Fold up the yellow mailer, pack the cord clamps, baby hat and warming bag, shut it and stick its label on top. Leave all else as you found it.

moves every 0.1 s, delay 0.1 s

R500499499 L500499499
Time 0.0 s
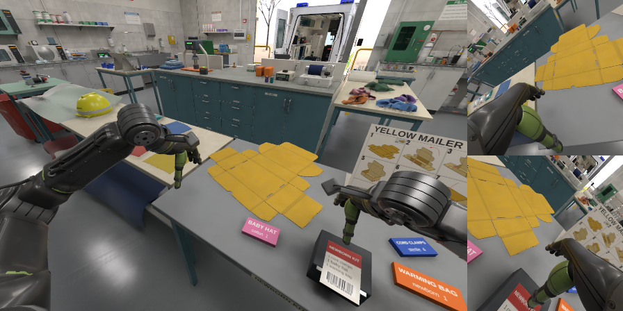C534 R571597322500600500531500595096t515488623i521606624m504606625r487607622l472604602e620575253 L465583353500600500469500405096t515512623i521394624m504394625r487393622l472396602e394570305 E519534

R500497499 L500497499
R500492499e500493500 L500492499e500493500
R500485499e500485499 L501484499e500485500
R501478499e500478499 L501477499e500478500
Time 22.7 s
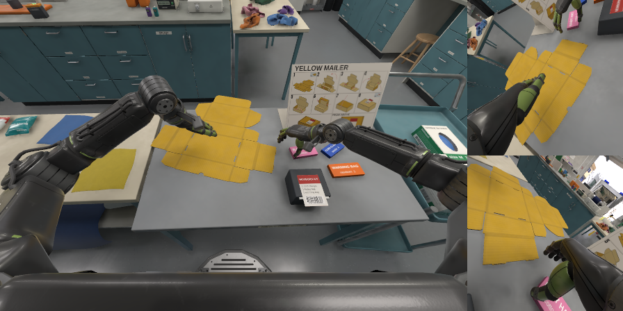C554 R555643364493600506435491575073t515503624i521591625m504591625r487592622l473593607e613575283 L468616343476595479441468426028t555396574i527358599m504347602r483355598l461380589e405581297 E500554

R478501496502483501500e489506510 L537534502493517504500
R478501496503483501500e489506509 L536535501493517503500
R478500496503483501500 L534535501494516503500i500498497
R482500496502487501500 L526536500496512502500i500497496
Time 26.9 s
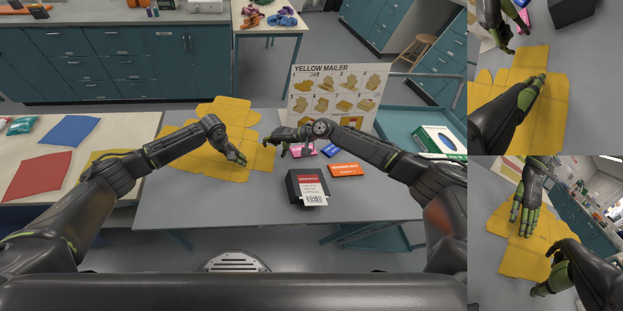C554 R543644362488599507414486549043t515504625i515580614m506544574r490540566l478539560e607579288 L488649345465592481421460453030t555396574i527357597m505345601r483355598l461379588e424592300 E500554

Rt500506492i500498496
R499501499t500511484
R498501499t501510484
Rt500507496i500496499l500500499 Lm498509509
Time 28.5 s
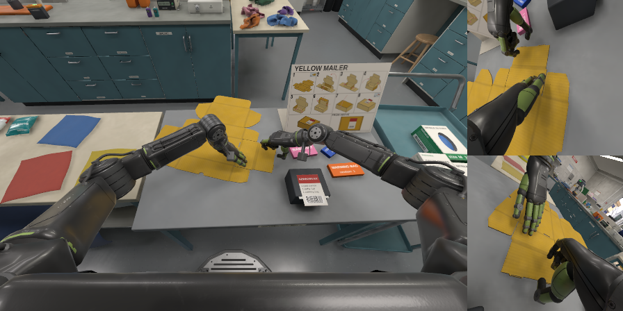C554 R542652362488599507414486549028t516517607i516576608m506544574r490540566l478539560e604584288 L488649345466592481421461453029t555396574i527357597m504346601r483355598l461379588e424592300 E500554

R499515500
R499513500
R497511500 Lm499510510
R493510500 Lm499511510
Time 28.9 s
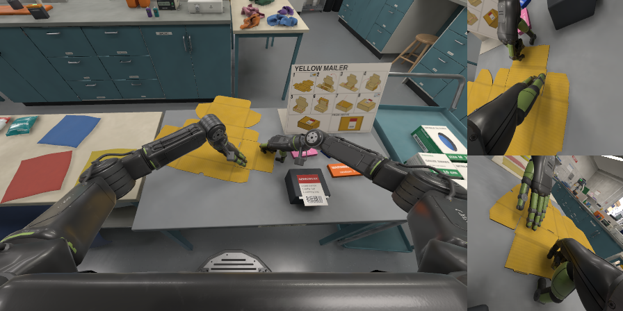C553 R541657362488599507414486549028t517517606i516576608m506544574r490540566l478539560e601586289 L488649345466592481421461453030t555396574i527357597m504346601r483355598l461379588e425592301 E500554

R488509502
R484509502
R484505501500499501500e493501506 Lm501511511
R483492501 Lm502511511
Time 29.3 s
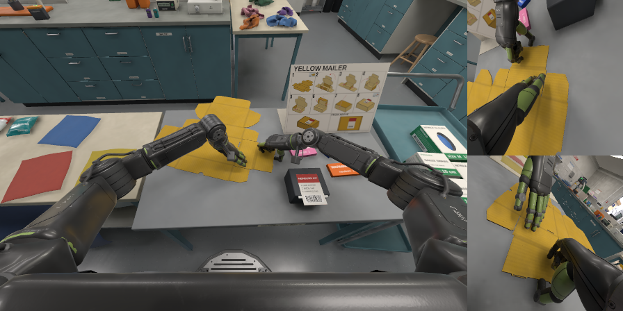C553 R538657364490599507414488549030t515515607i516576608m506544574r490540566l478539560e599585292 L488649345465592481421460453029t555396574i527357597m502347602r483355598l461379588e424592301 E500554

R482477502t501503499 Lm503511511
R478466503t503504498 Ll500500499
R472467503t504505497
R465475504t505506497 Lm504507507l500501500
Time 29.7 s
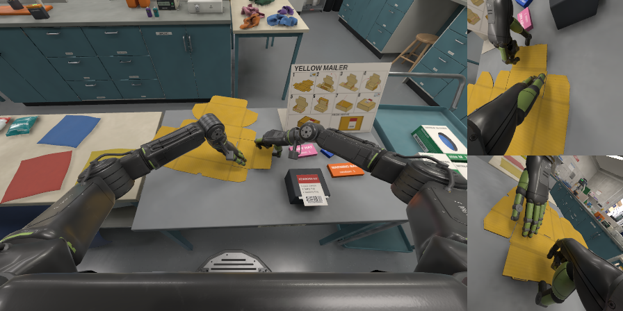C553 R534647365489599507414487549031t512514608i516576608m506544574r490540566l478539560e600580294 L487648345466592482421462452027t555396574i527357597m501351606r483355598l461380589e423592300 E500554

R460485505t506506498 Lm505506506l499497496
R457501505t506505498 Lm506505505
R460515505 L498506497m507504504
R470524504t505497501e475510510 L503492499m507504504
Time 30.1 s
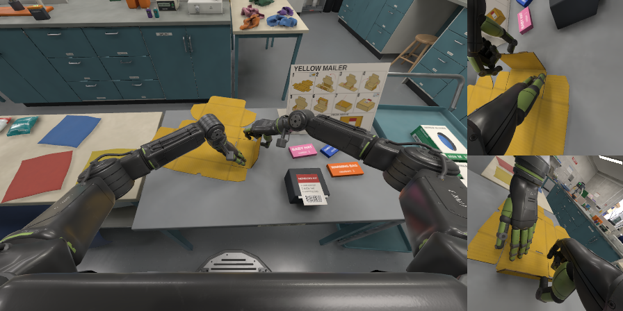C553 R519640369488599508414486549021t515524604i516576608m506544574r490540566l478539560e591580301 L487648346466592482422461451028t555396574i527357597m500349605r483355598l461380589e424592301 E500554

R480517505t503496501 L503477499m508504505
R489509502t501497501 L492468493497501504500m507503503e493483508
R491511498t500498501m500499500 L480467490500502499500m500496496
R490515498t499498501 L474478499502503493500m497494494
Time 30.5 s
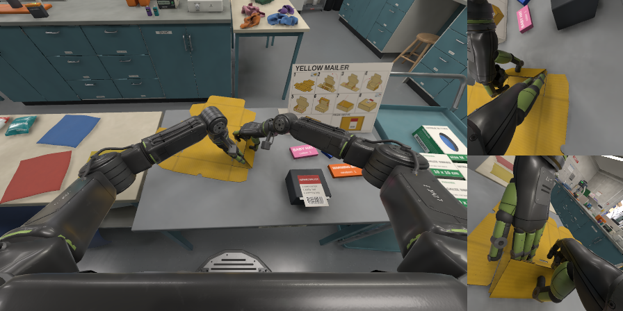C554 R512646369488599507414486549026t519519606i516576608m506544574r490540566l478539560e585581301 L484640343462590478424456453025t555396574i524359600m509353609r483355598l461380588e420587301 E500554

R491517499t499498500 L472491512505504489500m496495494
R492516500t499498500 L473498521507504486500i503496496
R494513501t498499500 L474502524507504486500i500499499
R496510500t498499500 L474503525507504485500m500499499
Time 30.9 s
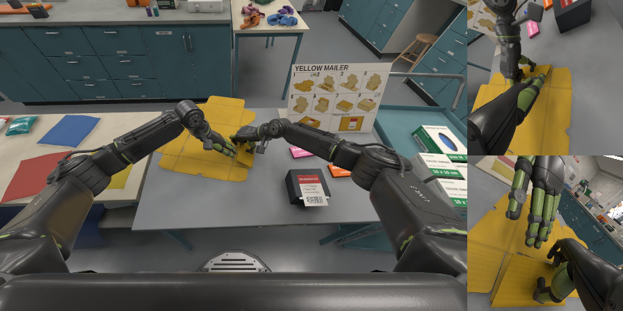C554 R509653370488599506414487549028t518517606i516576608m506543574r490540566l478539560e581585302 L474637349476596487415473455029t555396574i527356596m505347602r483355598l460380588e409588295 E500554

R501501498t498499500 L475504524507504485500
R515482495t498499500 L475504525508504485500
R528464492 L478504522507504487500
R528453492e536474494 L488501512504502493500
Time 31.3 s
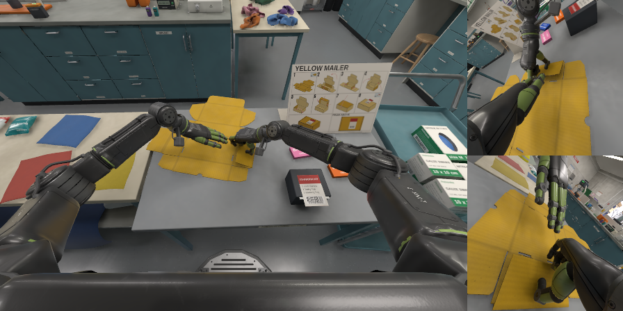C554 R512650369488599507414487549028t516517607i516576608m506543574r490540566l478539560e588582300 L464639361497600498409497458029t555396574i527356597m505347602r483355598l460379588e404590290 E500554

R524451491t500501500e531472495
R524457489
R529467486499501500500
R535479483499502500500
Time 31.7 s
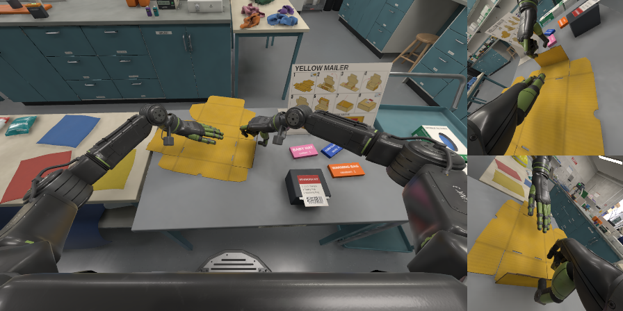C554 R523631365488599507414486549027t516517607i516576608m506543574r490540566l478539560e601572296 L462640363501600500409501459029t555396574i527356597m505347602r483355598l460379588e403590290 E500554

R541488480499503499500 L500499499
R543492478499503499500
R543492477499503499500
R542491477499503499500
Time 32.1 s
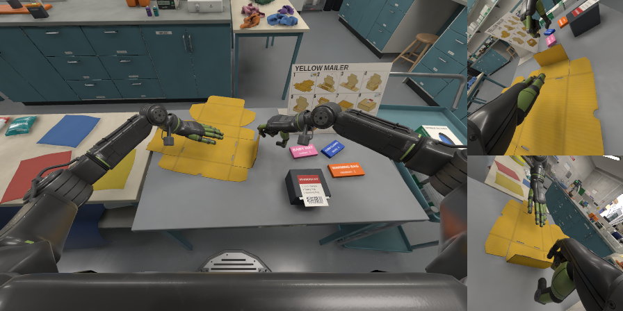C554 R540626357490599507416487553027t516518607i516576608m506543574r490540566l478539560e615568283 L462640363501600500409501459029t555396574i527356597m505347602r483355598l460379588e403590290 E500554

R542491478499503500500e524486470
R542492478499503500500
R537492481499503499500
R520495489
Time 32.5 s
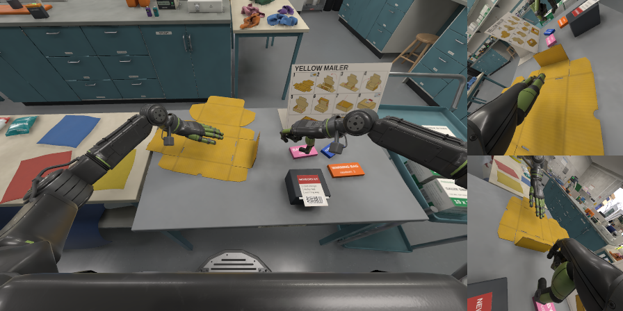C554 R558623348490599507419488557027t516518607i516576608m506543574r490540566l478539560e625563270 L462640363501600500409501459029t555396574i527356597m505347602r483355598l460379588e403590290 E500554

R505498496
hold
R499499500
L499499499
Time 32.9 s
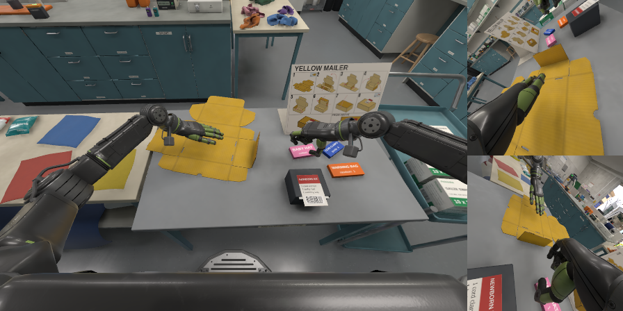C554 R562622346491599506419489558027t516518607i516576608m506543574r490540566l478539560e625562269 L462640363501600500409501459029t555396574i527356597m505347602r483355598l460379588e403590290 E500554

hold
L499498497
R499498499
hold
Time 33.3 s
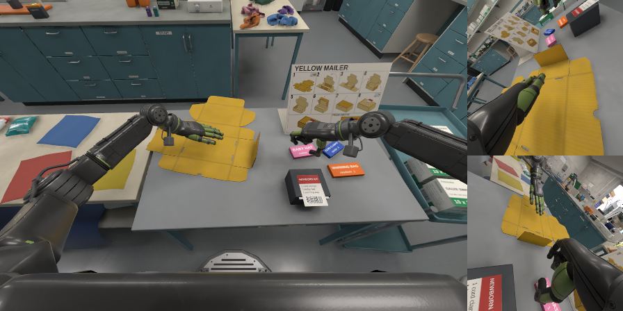C554 R562622346491599506419489558027t516518607i516576608m506543574r490540566l478539560e625562269 L462639362501600500409501459029t555396574i527356597m505347602r483355598l460379588e403590290 E500554

hold
R517496490500502500500
R535493481500503499500
R543491477500503499500 L500498498
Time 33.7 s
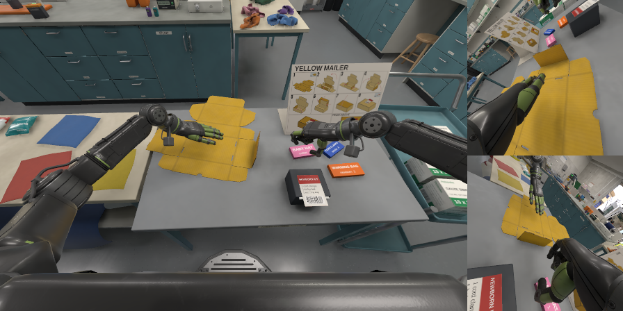C554 R567621343492599506420490559027t516518607i516576608m506543574r490540566l478539560e629560262 L462640362501600500409501459029t555396574i527356597m505347602r483355598l460379588e403590289 E500554

R543491477499503500500
R542491478499503500500
R539492480499503499500
R524494487
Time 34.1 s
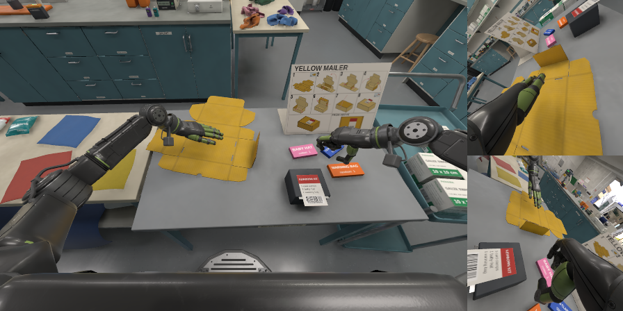C554 R585617334492600506423490563027t516518607i516576608m506543574r490540566l478539560e632553249 L462639362501600500409501459029t555396574i527356597m505347602r483355598l460379588e402590290 E500554

hold
hold
hold
hold
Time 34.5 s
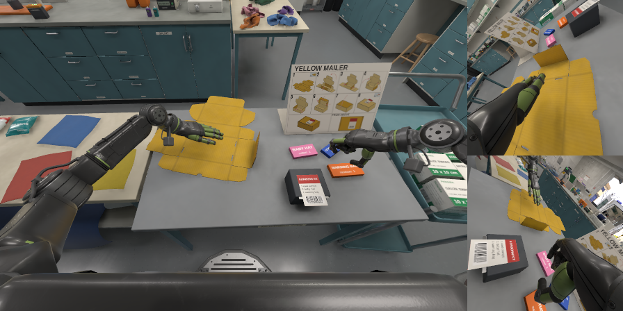C554 R589617332493600506423491563027t516518607i516576608m506543574r490540566l478539560e632553247 L462640362501600500409501460029t555396574i527356597m505347602r483355598l460379588e403590290 E500554

hold
hold
R499500499
hold
R499499499
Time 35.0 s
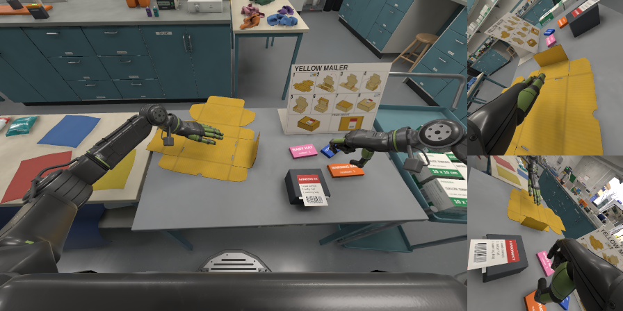C554 R589617332493600505423491563027t516518607i516576608m506543574r490540566l478539560e632553247 L462639362501600500409501460029t555396574i527356597m505347602r483355598l460379588e402590290 E500554

hold
Li500501500
Lt510508505i499505506m500502503
Lt523532520i497513513m500512511r501505505l500498497
Lt514562538i496527522m499527518r502515513l503503504
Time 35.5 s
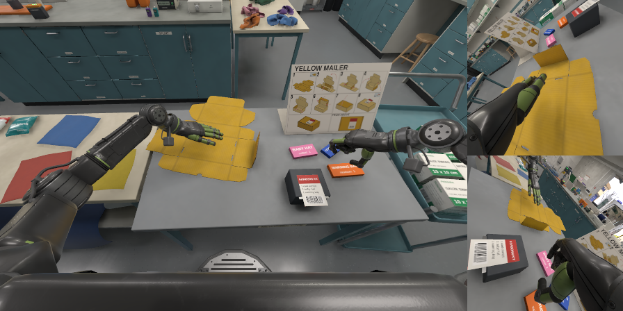C554 R589617332493600505423491563027t516518607i516576608m506543574r490540566l478539560e632553247 L462639362501600500409501459035t567406581i525362603m505351606r483357599l461379588e402590290 E500554

Lt480584544i496527519m499532517r504530520l507507507
Lt446581530m500528511r503523514l510514512
Lt451555511i498513506m500518506r502515508
Lt466527499m500512502r501511504
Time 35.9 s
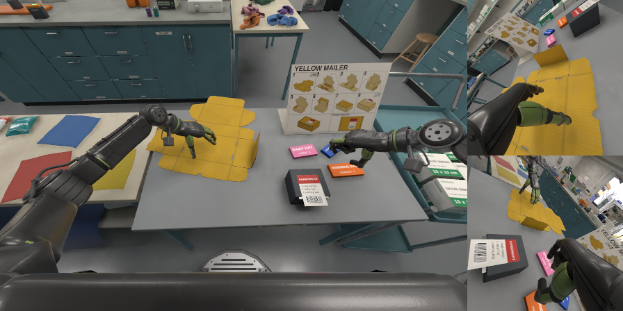C554 R589617332493600505423491563027t516518607i516576608m506543574r490540566l478539560e632553247 L462639362501600500409501460096t530500626i521390622m504387625r487385619l470392600e403590290 E500554

Lt485512497l502504503
L503500499m500503500l501501501
L519503499500498500500
L535509498500495500500
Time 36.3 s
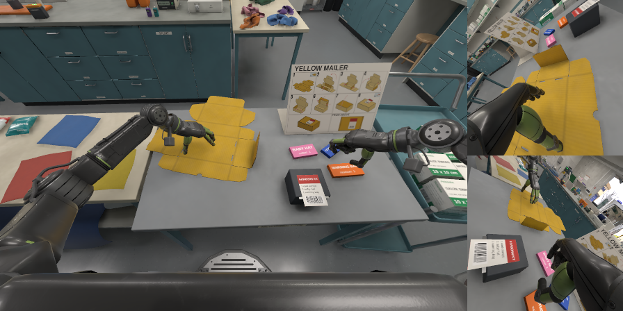C554 R589617332493600505423491563027t516518607i516576608m506543574r490540566l478539560e633553247 L465640363501600500409501458096t515512623i521394624m504394625r487393621l472396602e404591291 E500554

L530519498500495500500
L516528498
L504526499
L500519499
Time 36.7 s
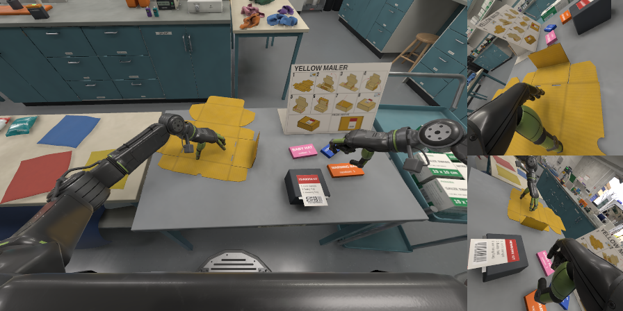C554 R589617332493600505423491563027t516518607i516576608m506543574r490540566l478539560e632553247 L474650362500600500411500455096t515512623i521394624m504394625r487393621l472396602e410595291 E500554

L498513499
L499509499
hold
hold
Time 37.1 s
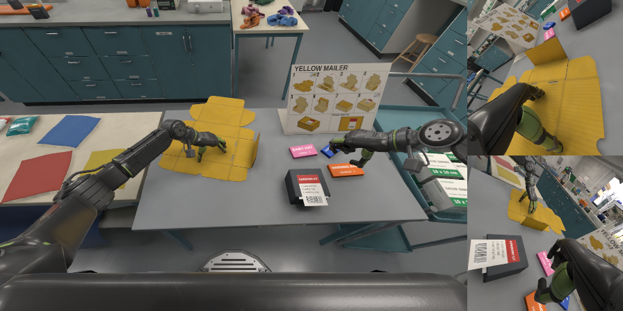C554 R589617332493600506423491563027t516518607i516576608m506543574r490540566l478539560e632553248 L474653363502600501411502455096t515513623i521394624m504394625r487393621l472396602e412597291 E500554

L499505499
Lm500499501
Lm499498501
Lt499498501
Lm499497501
hold
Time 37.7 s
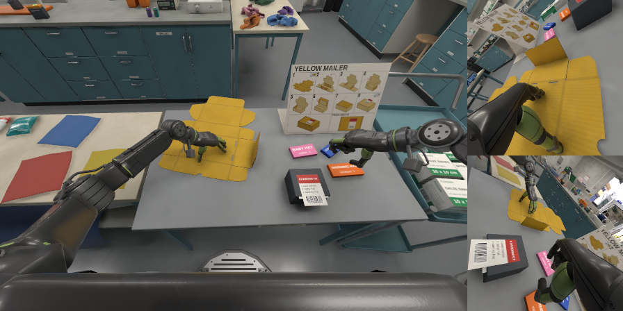C553 R589617333493600505423491563027t516518607i516576608m506543574r490540566l478539560e632553248 L474653363502600502411502455096t515513623i521394624m504395625r487393621l472396602e412597291 E500554

L499505498499499501500m499496500
L506505496499495501500m499496500
L517505492499488501500t500498500
L526505489499484500500m499496500
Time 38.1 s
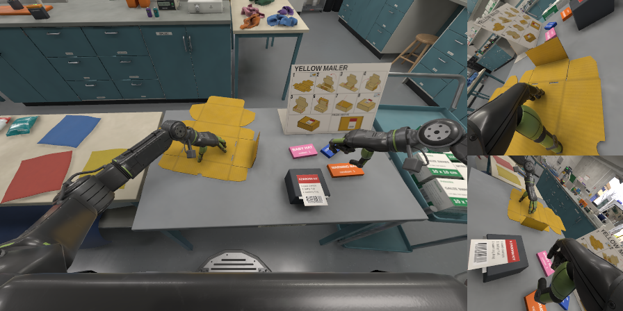C554 R589617333493600505423491563027t516518607i516576608m506543574r490540566l478539560e633553248 L476653363502600502413503450096t513514622i521394624m504394625r487393621l472396602e412598290 E500554

L529504488499483500500t502497501
L527504488499483500500t504496501
L523504488499483500500t505495501m501500500
L520504489499483500500t506494502m502501500
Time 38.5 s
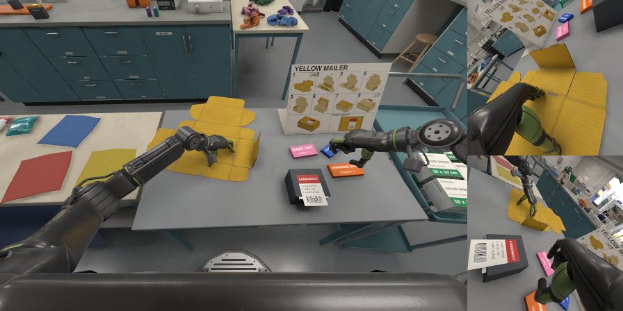C554 R589617332493600505423491563027t516518607i516576608m506543574r490540566l478539560e632553248 L487653359502600503428503431096t511514622i521394624m503390625r487393621l472396602e417603288 E500554

L518504489500482500500t508494502
L516504490500482499500t508493503m501503501
L515504490500482499500t508493502m501503501
L515504491500482499500t508495502
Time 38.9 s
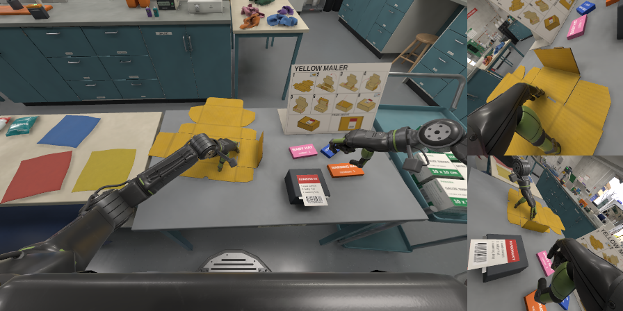C554 R589617332493600505423491563027t516518607i516576608m506543574r490540566l478539560e632553248 L495653356501600503447503415096t512512622i521394624m504391625r487393621l472396602e424608285 E500554

L514505491500482499500t509497501m500503501
L513505492500482500500m500504501
L512504492500482500500
L511504493500482500500
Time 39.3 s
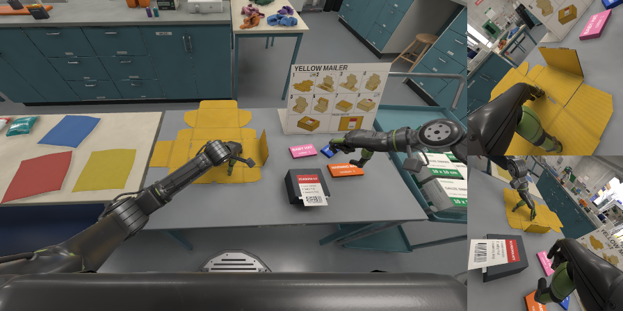C554 R589617332493600505423491563027t516518607i516576608m506543574r490540566l478539560e632553248 L501653353500600503470503405096t516512623i521394624m504392625r487393621l472396602e434613282 E500554

L511505494500482499500m500505500
L511505494500482499500m499505500
L510505494500482500500
R499499499 L509505496500481500500m499503501
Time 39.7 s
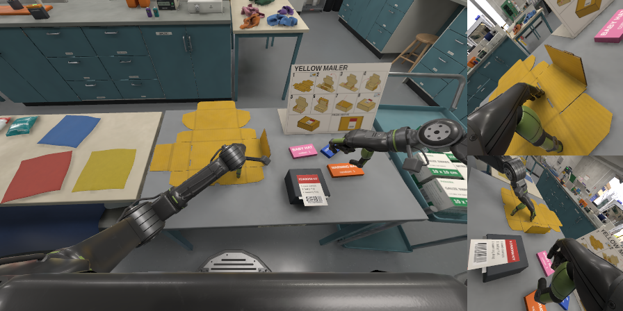C554 R589617333493600505423491563027t516518607i516576608m506543574r490540566l478539560e632553248 L506653352500600503494503400096t516512623i521394624m505394625r487393621l472396602e444615280 E500554

L508505497500481500500
L507504498500482500500
L506505498500482500500
L505505498500481500500
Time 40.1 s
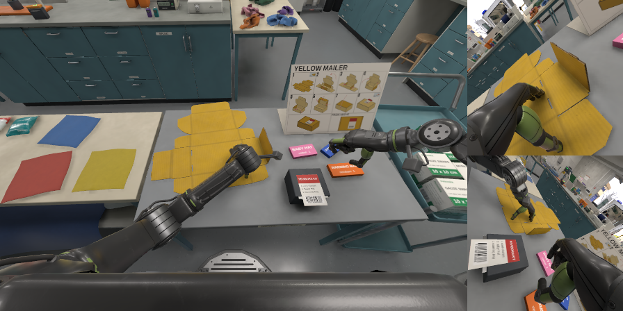C554 R589617333493600505423491563027t516518607i516576608m506543574r490540566l478539560e632553248 L510653352499600503519504402096t516512623i521394624m504393625r487393621l472396602e455615279 E500554

L504505499500481500500m499504501
L502504499500482500500
L501504499499482500500e519492505
L499505497499482500500t505497500m498504501e514491507
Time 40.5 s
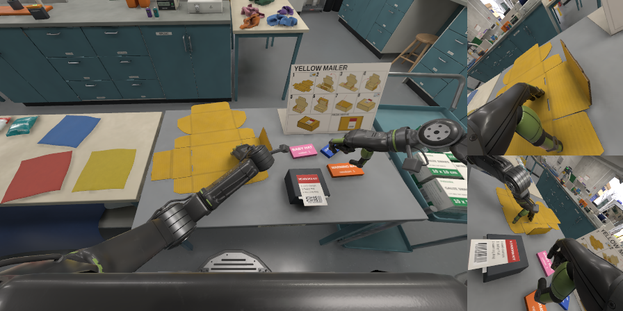C554 R589617333493600505423491563027t516518607i516576608m506543574r490540566l478539560e632553248 L512653352499600503543504410096t516511623i521394624m505393625r487393621l472396602e464612280 E500554

L495505495500483500500e509493506
L492505492500484500500t506498500m498505501
L491505491499485500500t505497501e505497502
L491504491499485500500t505499500
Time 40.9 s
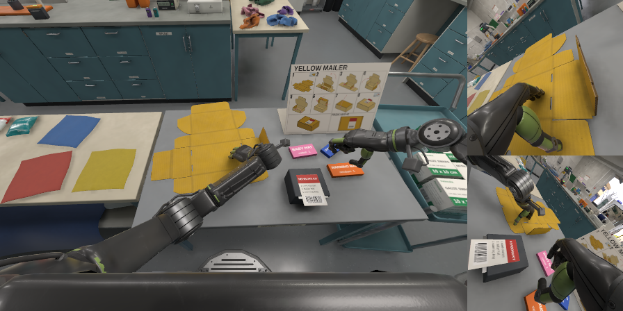C554 R588617333493600505423491563027t516518607i516576608m506543574r490540566l478539560e632553248 L510653351498600503562504421096t517510623i521394624m504394625r487393621l472396602e466610282 E500554

L491505491499485501500t505499500e503497503
L493505493499489501500t503499500m498503501
Lt501499500m498502501
L496505497500498500500t500499500
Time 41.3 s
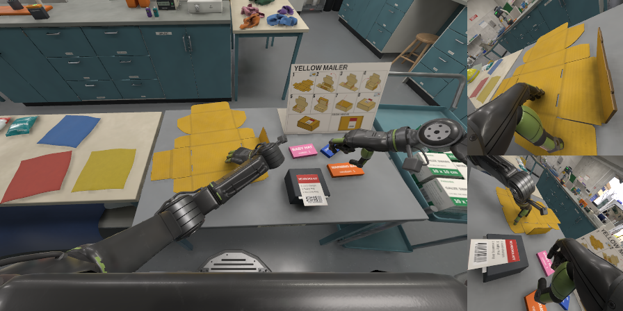C554 R588617332493600505423491563027t516518607i516576608m506543574r490540566l478539560e632553248 L508653348497600502573504432096t519509622i521394624m504395625r487393621l472396602e467608283 E500554

Lm499501501
Lt499499500
hold
Lm499500501
Lt498499500
hold
Lm499499501
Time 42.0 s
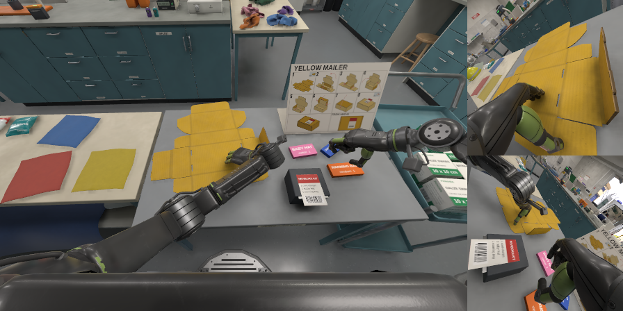C554 R588617333493600505423491563027t516518607i516576608m506543574r490540566l478539560e632553248 L508653348497600503574504433096t518509622i521394624m504395626r487393621l472396602e467609283 E500554

Lt497499500
Lm500499500
L496505498
Lt497499501
Lt496498501m500498500
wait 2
Lt496498500m500497500
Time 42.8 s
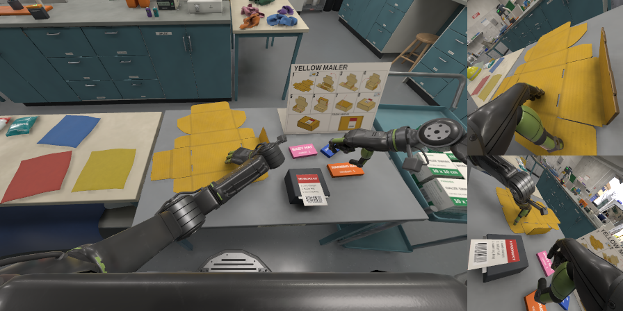C554 R588617332493600505423491563027t516518607i516576608m506543574r490540566l478539560e632553248 L508653348498600503574504433096t517509623i521394624m504395626r487393621l472396602e467609283 E500554

Lt495499500
hold
hold
Lt495498500m500497500
Lm500496499
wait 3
Lt495498500
Lm500500501
hold
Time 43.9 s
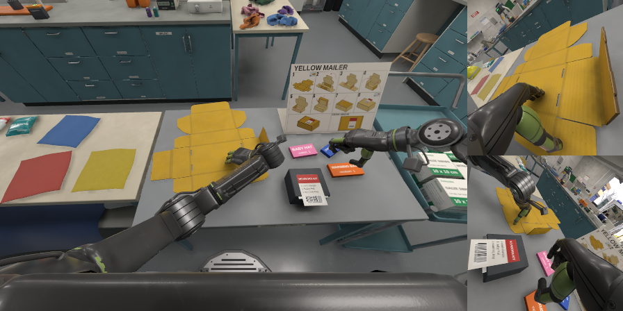C554 R588617332493600505423491563027t516518607i516576608m506543574r490540566l478539560e632553248 L508653348498600503574503433096t516509622i521394624m504392625r487393621l472396602e467609283 E500554

Lt495498500m500501501
hold
Lm500502500
Lt495498500
hold
Lm500502501
hold
Lm500503501
hold
hold
Lm500504501
hold
hold
hold
hold
Lm500505501
hold
hold
hold
hold
Lm500506501
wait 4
L498485498499501500500t498482503i500509501m500512500r500510500l500507504e495495509
L497472497499504501500t499480502i500512501m500513500r500513500l500509505e487491517
L498466499501510500500t502485501i500513500m500512500r500512500l501509504e479489521
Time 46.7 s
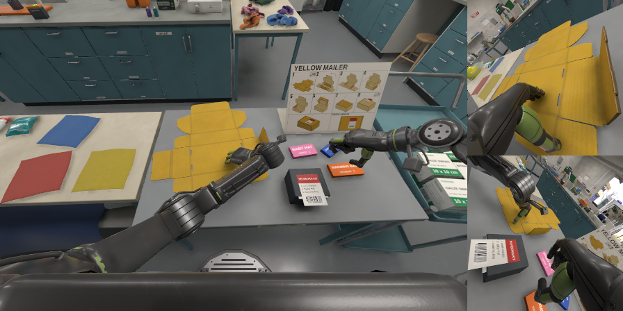C554 R588617332493600505423491563027t516518607i516576608m506543574r490540566l478539560e632553247 L508649348498600502574503432084t513500624i521401625m504402625r487399621l472399604e464607286 E500554

L498471498500516500500t502492500i500512500m500512500r500513500l501510504e474488521
L498472499500519500500t501493500i500512500m500512500r500513500l500508502e472485522
L499474500500520500500t500494500i500513500m500512500r500512500l500516501e473482523
L501477501500520500500t500493500i500512500m500512500r500512500e477482520
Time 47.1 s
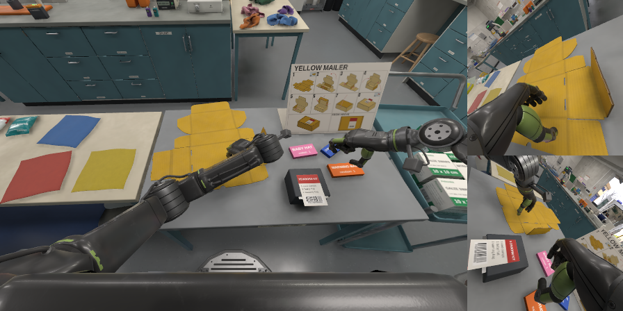C554 R588617332493600505423491563027t516518607i516576608m506543574r490540566l478539560e632553247 L508637348498600503556504417055t515487625i521417625m504417625r487416621l472413609e452601295 E500554

L502481501500519500500t500492500i500512500m500512500r500512500l500511500e482486513
L504486502501519499500t500492500i500505500m500505500r500505500e486491508
L506491504501519499500t500497500i500504500m500504500r500505500l500505500
L507495505501519499500t500497500
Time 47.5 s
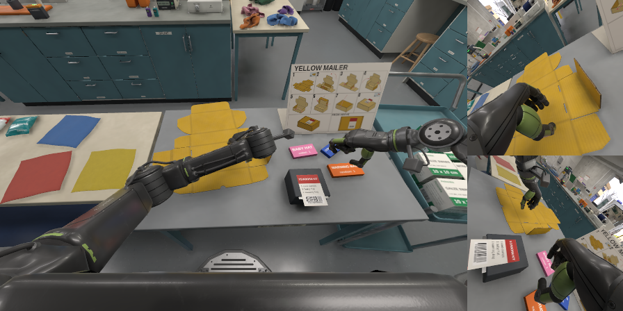C554 R589617332493600505423491563027t516518607i516576608m506543574r490540566l478539560e632553247 L509630349499600504530504405034t515478625i521429625m504428625r487428621l472426609e445597299 E500554

L509498506501519499500t501490498i500507499m500504499r500502500l500501500
L509500507501519499500t500499500i500501500m500501500
L509500507502519499500t500501500
L509500506502519499500
